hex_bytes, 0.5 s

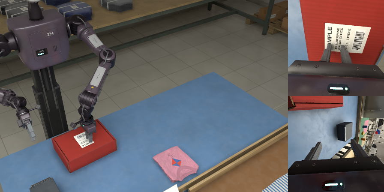R -606 1175 1218, 44 61 -66, 34 -79 -51, 80. L -322 1251 1282, -3 100 -3, -58 1 82, 25. Base. Camera 1350, -1 60 80, 100 1 0

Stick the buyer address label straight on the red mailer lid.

8048007FA800800800456800A867B1800800800C53800800800
